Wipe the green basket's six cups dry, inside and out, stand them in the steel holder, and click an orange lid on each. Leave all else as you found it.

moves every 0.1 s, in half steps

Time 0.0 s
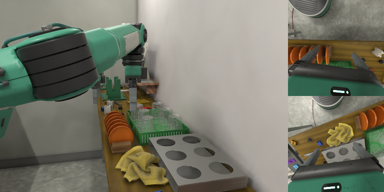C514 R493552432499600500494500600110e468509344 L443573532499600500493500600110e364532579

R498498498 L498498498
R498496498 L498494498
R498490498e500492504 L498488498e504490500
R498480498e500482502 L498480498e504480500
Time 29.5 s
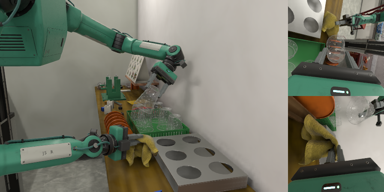C514 R500589454576514563509401511008e389561360 L512555496451572451424437482059e466503583

R514522505503524510500 L517518453522512470500
R508510501500518506500 L516518449520512472500
R504504498 L520518446520512472500
R500500496502504502500 L520518446522512472500
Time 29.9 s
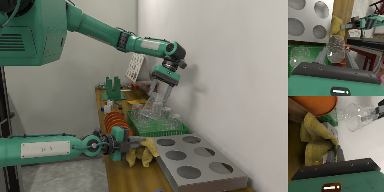C514 R502592455582517555513401510008e382561375 L515560487463586466413455482059e475502575

L520516446522512472500
R498498498500500502500 L518516447522512472500
R498498500 L518518449522512470500e544486445
L518522451522514470500
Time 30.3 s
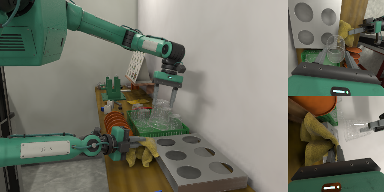C514 R502592454582517555514402510008e382561375 L521565474483598486403481485059e484499564

L517536459520514472500
L516550467518512475500
L509550483515508481500
L502540496509504487500
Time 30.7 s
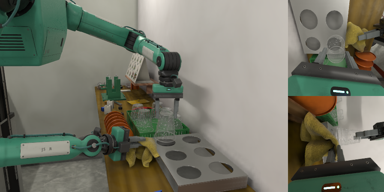C514 R502592454582517555514402509008e382561375 L524575469499600500400499492059e490501553

L498522500
hold
hold
L498498500
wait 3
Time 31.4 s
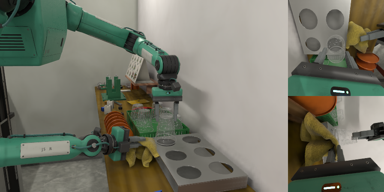C514 R502592454582517555514401510008e382561375 L524577469500600500400500492059e490503552

L498498502
hold
hold
hold
L498502500
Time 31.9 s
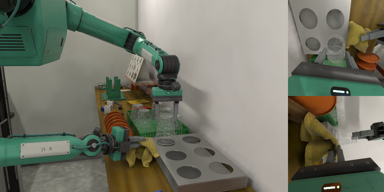C514 R502592454582517555514401510008e382561375 L524577469500600500400500492059e489503552

L498508502
L496514506e498502502
L495518510e496504504
R502498502 L497514508e496504504
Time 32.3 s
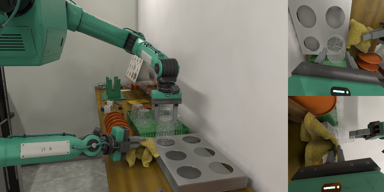C514 R502592454582517555514402510008e382561375 L523580471500600500400500492059e489503553

R506498506 L496510504
R513498509 L498502502
R519500513 L498498502
R523500516
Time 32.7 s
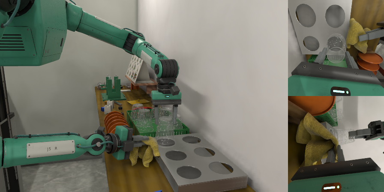C514 R506592457582517555514402510008e385562376 L523581471500600500400500492059e489503554

R525498518
R519496515
R511498507 L498498498
R504498504
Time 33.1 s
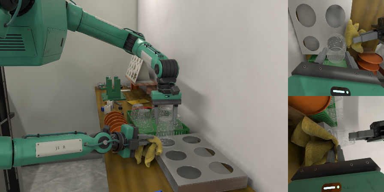C514 R510592459582517555514402510008e389564378 L524581471500600500400500492059e489503554

hold
hold
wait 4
R504500504
R511498509
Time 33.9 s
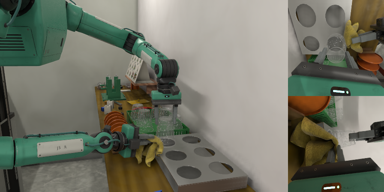C514 R511592460582517555514401510008e390564379 L523581471500600500400500492059e489503554

R509498507
hold
hold
hold
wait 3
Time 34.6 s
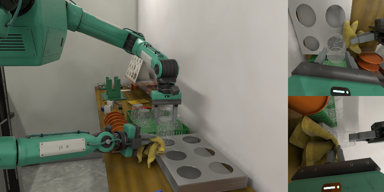C514 R512592461582517555514402510008e392565379 L524581471500600500400500492059e489503554

R504498502
R508498505
hold
hold
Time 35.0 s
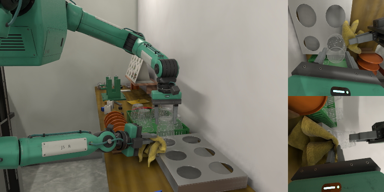C514 R513592462582517555514402510008e393565380 L524581471500600501400500492059e489503554

R500498500
hold
hold
hold
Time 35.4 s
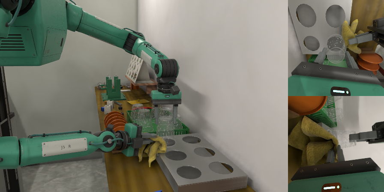C514 R513592462582517555514402510008e393565380 L524581471500600501400500492059e489503554

hold
R509498491 L498502498
R515500487 L498506498
R502512496
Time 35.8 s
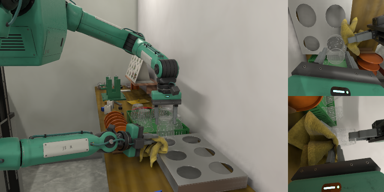C514 R515592460582517555514402510008e395565378 L524581471500600500400500492059e489504553

R487518511
R483502521
R490482523
R501472508
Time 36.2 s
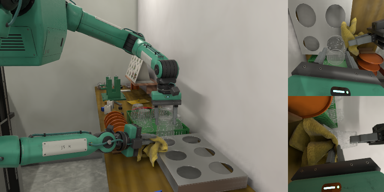C514 R512592464582517555514402510008e392565382 L524581471500600501400500492059e489504553

R511474487
R514494477
R513516479
R498526494
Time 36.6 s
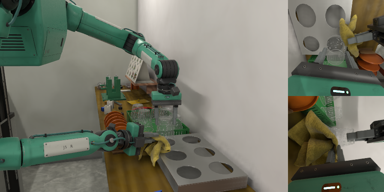C514 R515591460582517555514402510008e395566378 L524581471500600501400500492059e488504553

R485522511
R483502521
R490482523
R500472506
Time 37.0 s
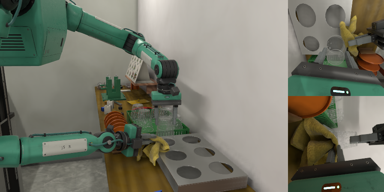C514 R512592464582517555515402510008e392565383 L524581471500600500400500492059e488504553

R509476487 L498500498500508500500
R501494482 L498500498500546500500
R487512485 L498500498500588500500e510478497
R487512491 L496500500500606500500
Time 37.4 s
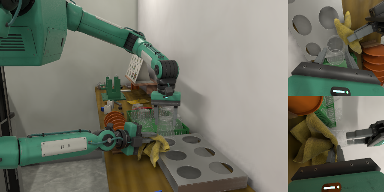C514 R512591461582517555514402510008e392565379 L524582471500600500404500527059e489501553

R494504496 L498498502502608500500
L500498500502608500500e512474495
L500498498500608500500
L498498500500608500500
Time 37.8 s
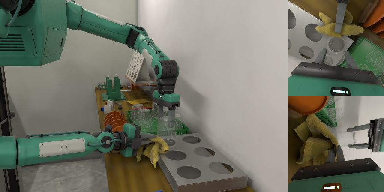C514 R512592461582517555514402510008e391565379 L524582471500600500455500589059e492496552

L498498500500608500500e510478493
L498498500502608500500
R500500498 L498498500502608500500e510476493
R514500495 L498498498500608500500
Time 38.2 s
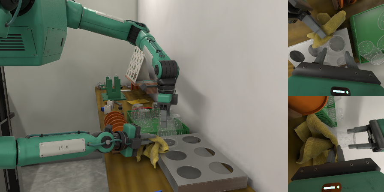C514 R512592461582517555514402510008e391565379 L523582471500600500535500594059e494491551

R524500494 L498498498500600500500
R508510503 L498498500500564500500
R489516515
R484500523
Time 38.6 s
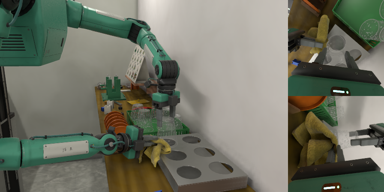C514 R514594461582517555514402510008e393565381 L524582471500600500575500566059e494489551

R490482523
R501474508
R511474489
R517492479
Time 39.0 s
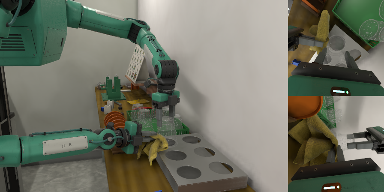C514 R513590463582518555515402510008e393565380 L524582471500600500575500566059e494489551

R513514479
R500524494
R485520511 L496498498
R483500521
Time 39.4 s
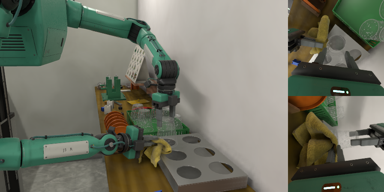C514 R514593461582517555514402510008e393565381 L524582471500600500575500566059e494489551

R490482523
R501474508
R509474489 L496500496500508500500e504492496
R501492482 L496500496500546500500
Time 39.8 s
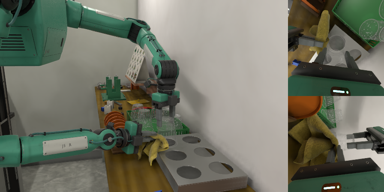C514 R513590463582518555515402510008e393565380 L524582471500600500576500566059e495489550

R487512485 L498498498500586502500
R485512491 L496498500500604502500
L496498500500608500500e507480491
L498498500500610500500
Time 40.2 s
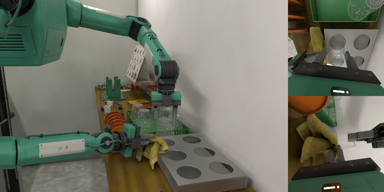C514 R511592461582517555514402510008e391565379 L523582471500600500600500496059e496485549

R502498498 L500498500500610500500
R509498489 L498498498500608500500e505486492
R515500485 L498498498500600500500
R502512496 L496500498500562500500
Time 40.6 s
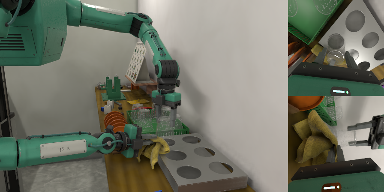C514 R513591459582517555514402510008e393565378 L524581471500600500572500431059e497482548

R485518513 L496502500500522500500
R480502526
R488482527
R503472510
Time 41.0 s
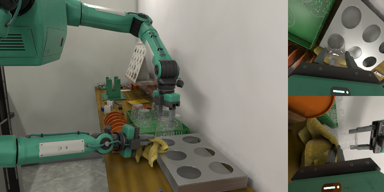C514 R511593462582517555514402510008e390564382 L523582471500600500558500419059e497482548

R513474487e524506470
R518494475
R514514475
R498526494 L498498498
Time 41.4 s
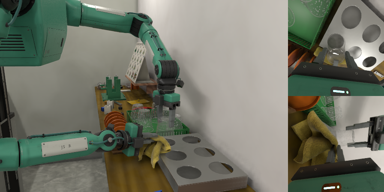C514 R514591459582517555514402510008e394565377 L524582471500600500558500419059e497482548

R485522513
R482502525
R488482525
R503474508
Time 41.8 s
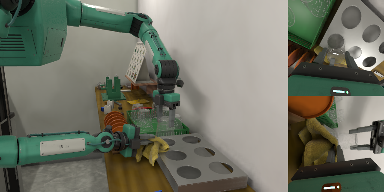C514 R511592463582517555515402510008e391565382 L523581471500600500558500419059e497482548

R513474489
R511484487
R502492494
hold
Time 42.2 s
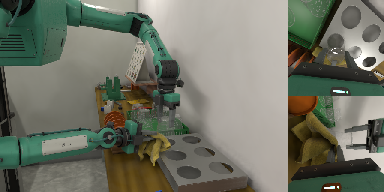C514 R513589462582517555515402510008e393565378 L524581471500600500558500419059e497482548

hold
hold
hold
hold
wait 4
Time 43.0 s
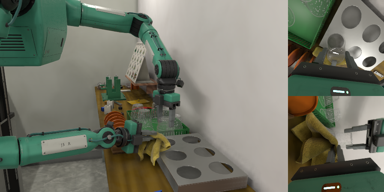C514 R513589462582517555514402510008e393565378 L523581471499600500558500419059e497482548

R493486492498496502500
R485472483494490504500
R474456472489482509500e570486365
R467446464483478513500e603470338 L498498498
